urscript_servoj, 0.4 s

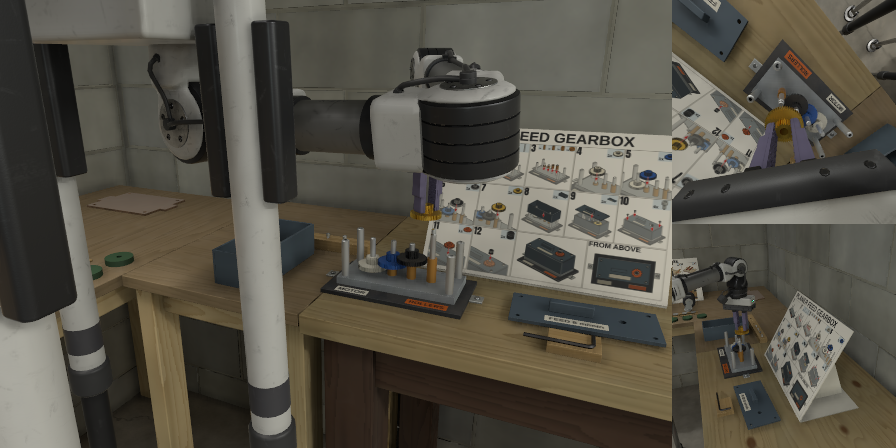R joints 105 91 -80 130 97 -97 -29, 520 -230 158, 0 0 -100, -82 57 0, 20. Torso joints 642. Base. Camera -321 -452 399, 86 41 -31, 42 -91 -1
servoj([1.8241, 1.5834, -1.3979, 2.2719, 1.6953, -1.6914, -0.5088])
rq_move(208)
set_torso([0.642])
set_base([0.000, 0.000, 0.0000])

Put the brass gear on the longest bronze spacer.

servoj([1.8833, 1.5594, -1.4184, 2.2703, 1.6639, -1.6919, -0.5706])
rq_move(255)
